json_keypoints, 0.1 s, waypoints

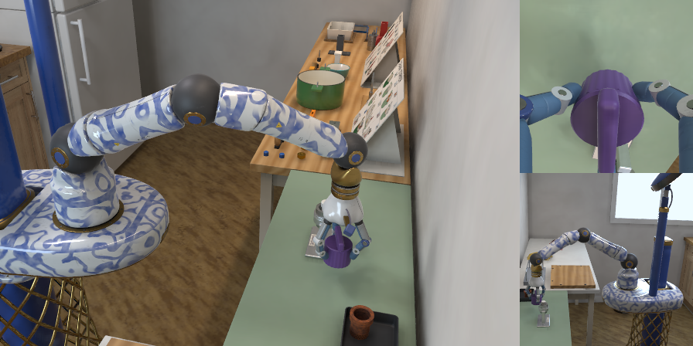R 642 18 87, 1 -1 -100, -93 37 -1, 55, tips 0 -35 146, 31 18 145, -31 18 146. Camera 580 -925 808, -11 86 -49, 99 14 2
{"arm": {"points": [641.4, 18.8, 206.7, 677.1, 3.7, 87.1, 607.2, 31.8, 86.4], "thumb": [0.0, -34.7, 145.6], "index": [31.1, 17.9, 145.5], "middle": [-31.4, 18.4, 145.8]}}

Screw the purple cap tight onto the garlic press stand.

{"arm": {"points": [632.0, 53.1, 267.3, 660.9, 42.0, 147.5, 604.2, 63.9, 147.2], "thumb": [0.0, -4.0, 132.1], "index": [-6.2, -4.0, 123.9], "middle": [6.1, -3.7, 124.1]}}
